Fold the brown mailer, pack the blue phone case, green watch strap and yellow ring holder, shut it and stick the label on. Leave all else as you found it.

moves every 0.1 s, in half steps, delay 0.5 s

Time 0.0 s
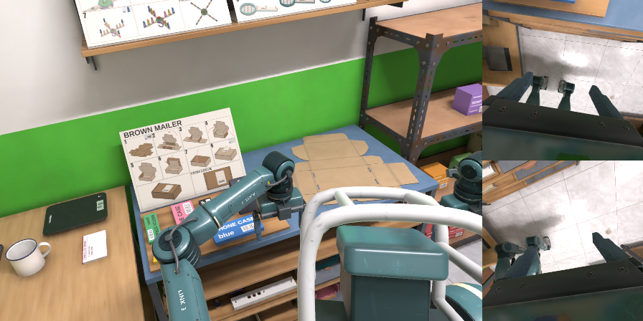C533 R624684424499600500597501524110e660635358 L511678428500600500597500524110e454641382

hold
R499500498
R491504494500496503500
R479508488500492507500
R466512480500488510500e510544497
R450514475501482512500e511562502
R436512473503474515500e507572510
R423508469506468515500e501578522
R414502471508464514500e494576532
R413496472511464512500
R417490474514464509500
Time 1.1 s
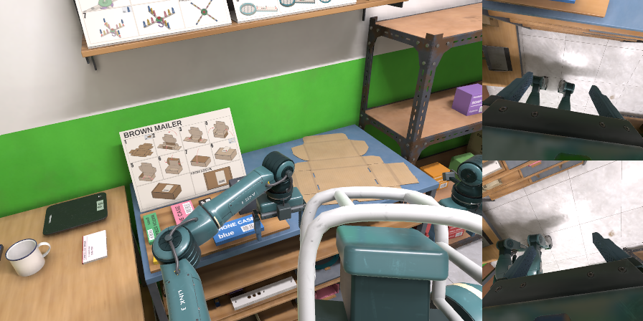C533 R619686421494600500595506531110e662644358 L511678428500600500597500524110e454641382

R427490474512466506500
R439488480512470503500
R455488486510478503500
R476492490507488502500
R489498495
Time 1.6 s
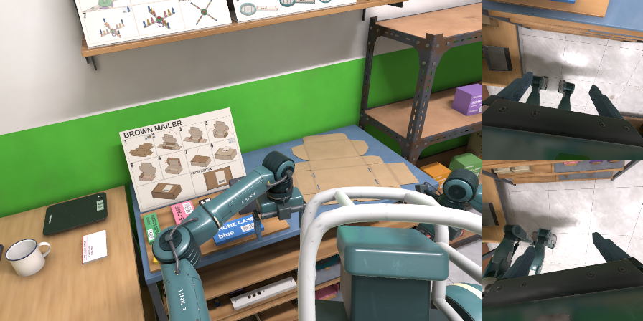C533 R599687413482598504581513557110e661660364 L511678428500600500597500524110e454641382

R497500500
hold
hold
R469498495497506500460e481502531 L472500486500502500460e468488486
R434496491496516498460e455504570 L440500469499502498460e433482472
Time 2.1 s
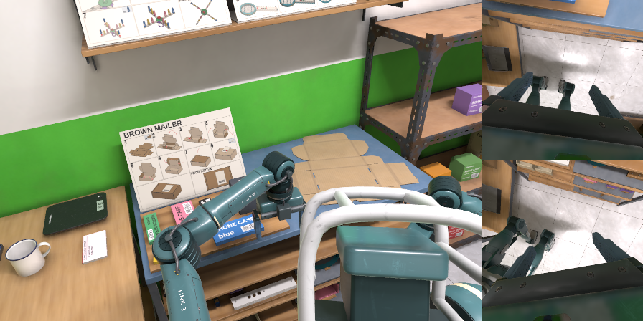C533 R585684408477597509565508576110e655670373 L511678428500600500597500524110e454641382

R402492488494524495460e426492601 L411502456500504497460
R384492483491528494460e408474612 L395502448500506497460
R377492484492530496460e397452603 L386502442500506497460
R373492482492532496500e392430589 L384502439500506497500
R371492483492532496500e388416574 L384502439499506498500
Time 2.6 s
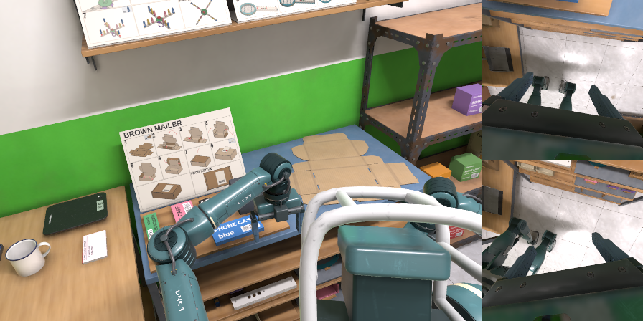C533 R578684407478597509569509572099e650670381 L505678425500600500597500523100e447639379

R371492483492532496500e381416557 L384502439498504497500
R371492483490532497500e375432542 L385502441498504497500
R371492483490532497500 L383500442499506498500
R373494482490532497500 L385502441499506498500
R375494482492532499500 L389500443499506498500
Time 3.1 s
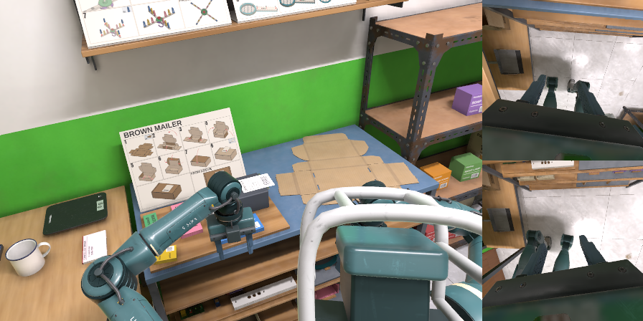C533 R548682402485599506585510552059e627660403 L478679411503600502598497518059e424642364

R395494485494526499500 L409502453499504498500
R423494489494518499500 L435500466499504498500
R459496495496510501500 L465500483500502500500
R487500499 L489500495
R498500501
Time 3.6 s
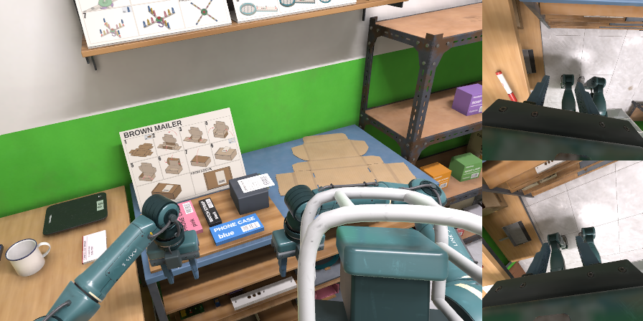C533 R513680397492600501597507523050e591644413 L446679394506600501599494513051e405647336

hold
hold
hold
hold
B502498500
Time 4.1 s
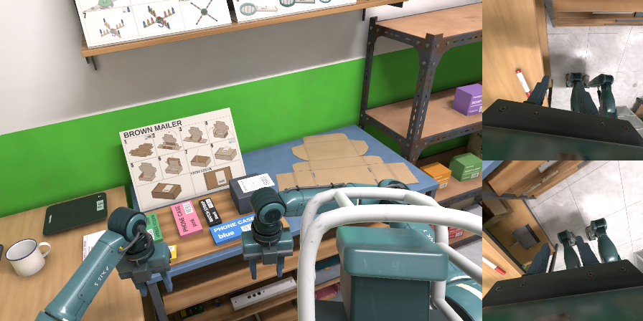C533 R499679395494600499599506511050e573642412 L434680388507600501599493511051e401650322

B503495500
B505492500
B507489499
B508487499
B510485500
B511483500
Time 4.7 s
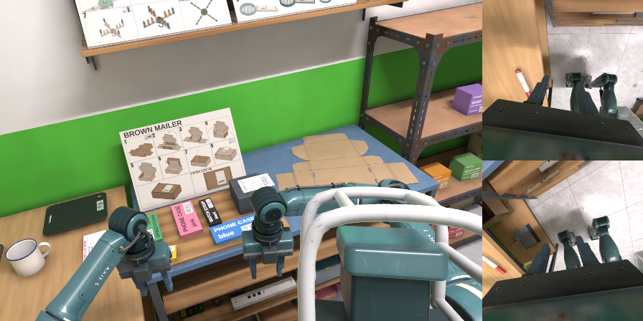C533 R499679395493600499599507511050e574642412 L435680388507600501599493511051e401649323

B513480499
B514478499
B516476499
B517474499
B518472499
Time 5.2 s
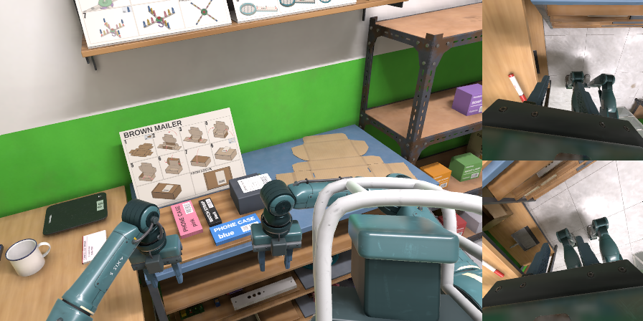C533 R506679402493600499599507511050e581642419 L441680395507600501599493511051e408649330

B519470499
B520469499
B521467499
B522466499
B523465498
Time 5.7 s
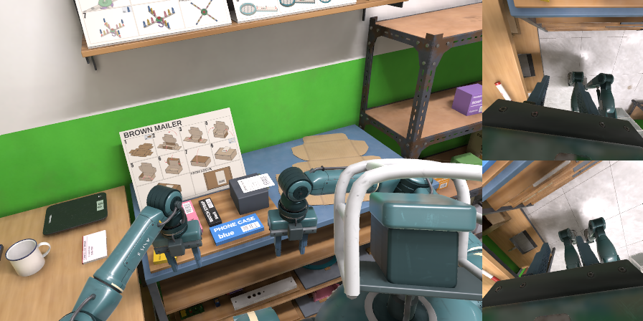C533 R516679413493600499599507511050e590642428 L451680406507600501599493510051e416649340

B524463498
B524462499
B525462499
B525462498
B525461498
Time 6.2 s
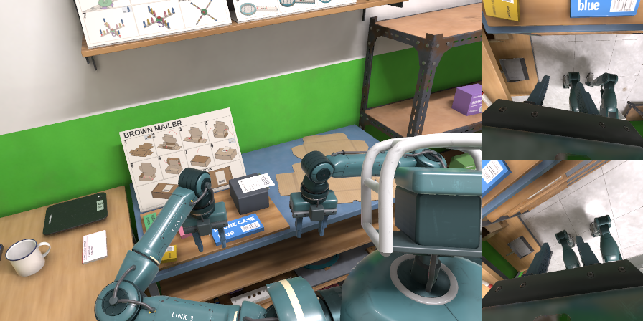C533 R531679428493600499599507510050e604642443 L467679422507600501599493510051e431649355

B525461499
B526460499
B526460499
B525461498
B525461498
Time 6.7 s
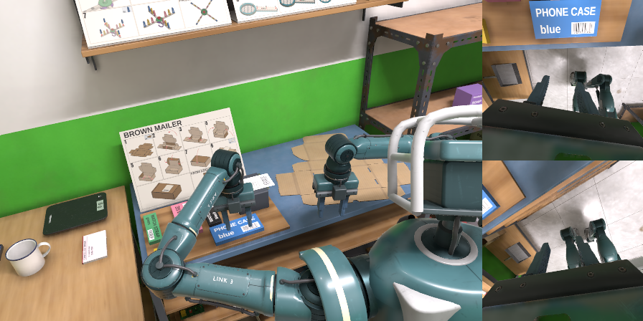C533 R551679449493600499599507510050e626642464 L486680443507600501599493509051e452649378

B525462499
B524463499
B524463499
B523465498
B522466498
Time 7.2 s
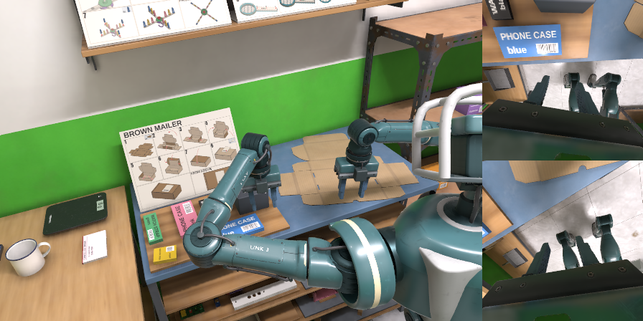C533 R568679465493600499599507509050e641642479 L503680460507600501599493509051e466649393

B521468499
B520469499
B519470499
B518472499
B516475499
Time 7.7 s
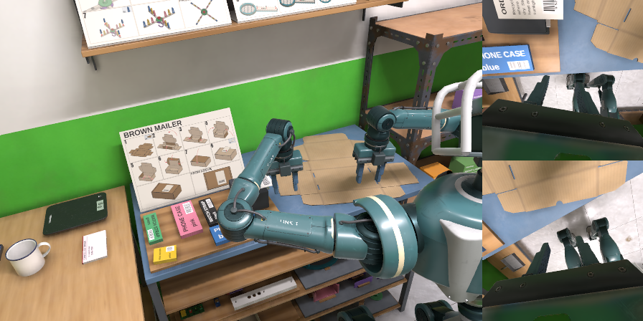C533 R585679483493600499599507509050e659642496 L520680478507600501599493508051e483649412

B515477499
B514479499
B512481499
B511483500
B509485500
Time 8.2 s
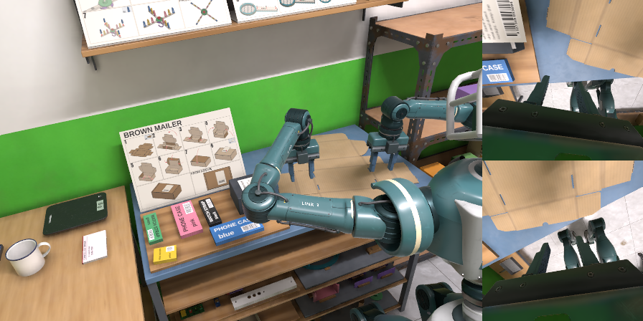C533 R600679498493600499599507508050e676642513 L536680493507600501599493508051e500649429

B508488500
B506491499
B505493499
B503496500
hold
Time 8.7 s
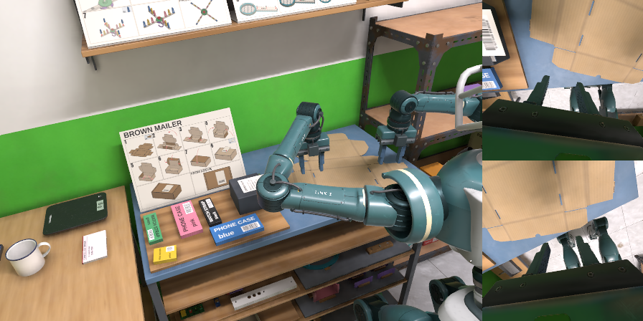C533 R609679507493600499599507508050e684642521 L544680502507600501599493507051e508649438

hold
hold
hold
R503510525 L494510526
R507522554 L490522557
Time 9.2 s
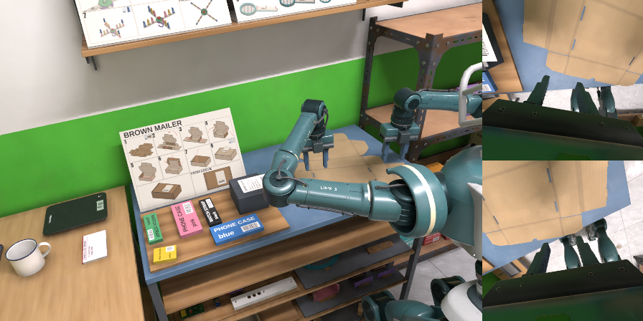C533 R612679510493600499599507508050e687642524 L547680505507600501599493507051e511649441

R513536585500502500500 L487536587500502500500
R516544603 L484542603
R517548611500502500500 L479546614500502500500
R517548614 L478548620
R515546613500502500500 L481548616501502502500
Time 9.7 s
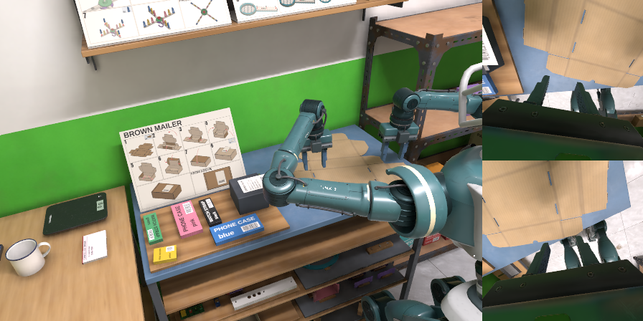C533 R612681513493600499599507508050e688643524 L546681509507600501599493507051e511650442

R516544607502504499500e487512499 L481544610
R515536588 L483536592
R509526563 L487526564
R502514530 L494512532
R500502510 L497502510
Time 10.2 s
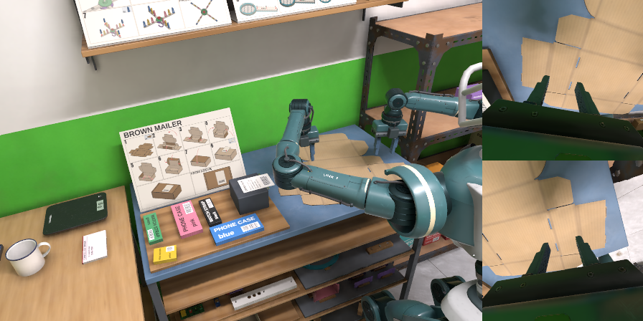C533 R616693542493600499600507506050e692650525 L541693538508600499600492506051e520653463

hold
hold
hold
R500500500
R501514502 L502514503
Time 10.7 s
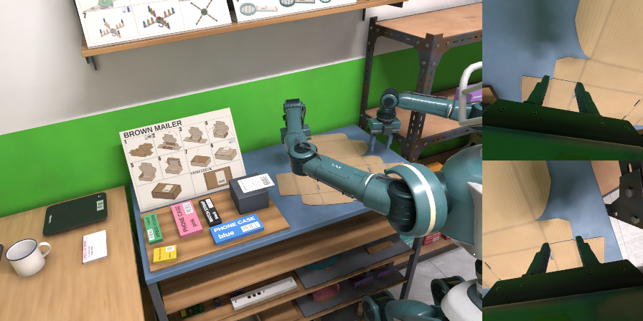C533 R618700559493600499600507505050e688653525 L537700555507600500600493505051e533654480

R501536504 L503536508500496500500
R499550506 L503552508500494500500
R498550504 L502552506500494500500
R500542503 L501544504500494500500
R500536503 L502536503
R500522500 L500524500
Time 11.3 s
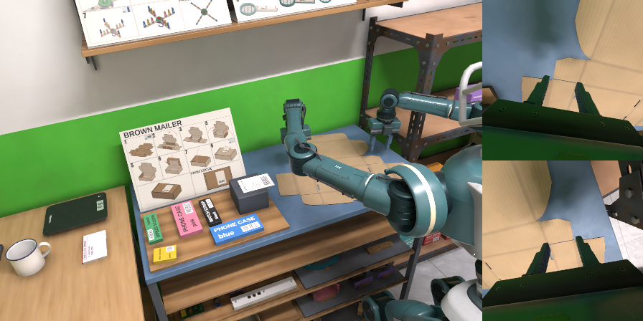C533 R618701559493600500600507505050e688654525 L537701555507600500600493505051e533654480

R500510500 L500508500
R500506500
hold
hold
R490506500 L508506501
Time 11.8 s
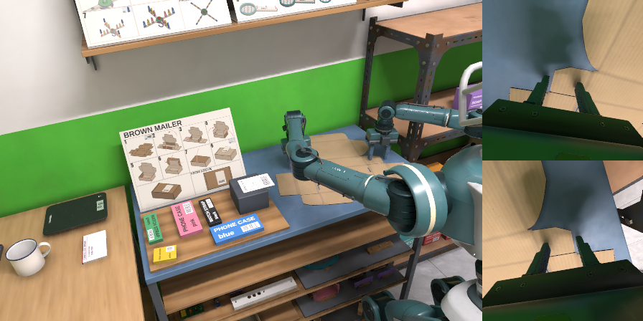C533 R618713561493600500600507504050e688660525 L538714557507600500599493510051e534660481

R482504499 L517504500
R482496499 L520494500499502498500
R487484499 L517484500499504498500
R482470499 L521470502500504497500
R478462497 L524462500502504496500
R471466494499496506500e482476499 L527466490501502494500
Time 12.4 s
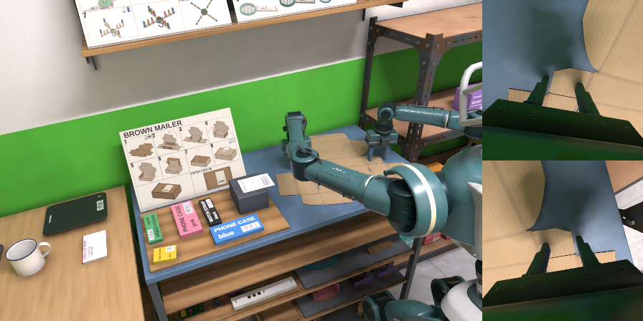C533 R618714561494600500600506504050e687660524 L538714557506600501599494510051e534660481

R467472492499490506500 L528474477501496494500
R465478489499486506500 L527482466499492496500
R462484486500486507478 L526488461500490493478
R461490484499484508500 L527492458499488491500
R460494482497482510500 L527494456499486488500
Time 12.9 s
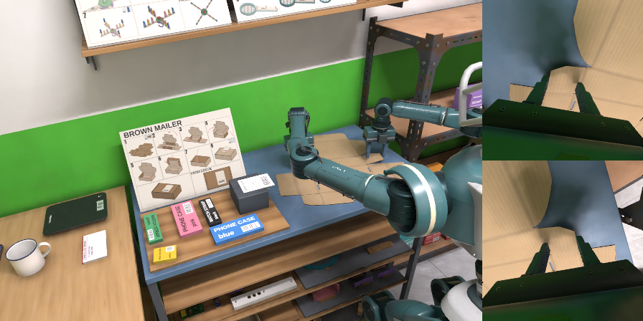C533 R615708561495600500600505504052e682656524 L541707556504600501600496509053e533657480

R453502477495482511500 L531500458499486486500
R451510474495482514500 L532510459499486486500
R451518474493486515500 L532516466498488484500
R452526471490488517500 L537520476499490481500
R444536474489492523500 L550528493500494476500
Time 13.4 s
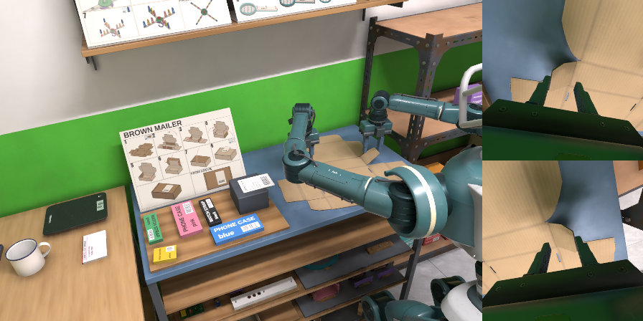C533 R611701560495600500599505515043e678653523 L544701548504600502598495517042e527656473

R441550474487498527500 L562542507503498470500
R447566479486500528500 L561564510502502469500
R456558487490500527500 L545586504500502473500
R467544492494500522500 L525576504503498478500
R482534493496500515500 L517536503505498484500
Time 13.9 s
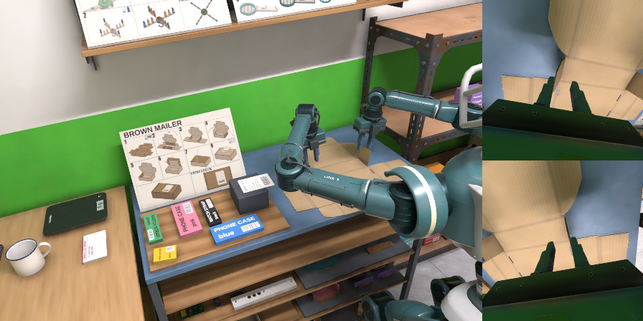C533 R601696556485599498595515529030e674652522 L550697540513599507595486529031e521657465

R493522498 L508528501
hold
hold
R498508501 L500504500
R508486504501500492500e494476502 L492484499498502507500
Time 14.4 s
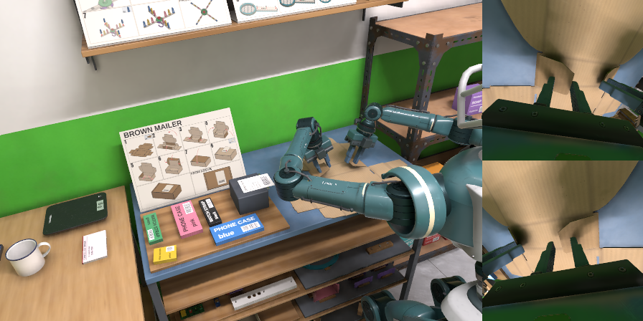C533 R589709551464593489588538528030e674664521 L563708542535593512588463528031e521665464

R524460510505500479500 L478460494495502516500
R559452519512500462500 L449450485490500534500
R583464519516500451500 L431460474486500545500
R572482480511500465500 L449478453489500535500
R549494432505500484470e559492516 L483494436495500524540
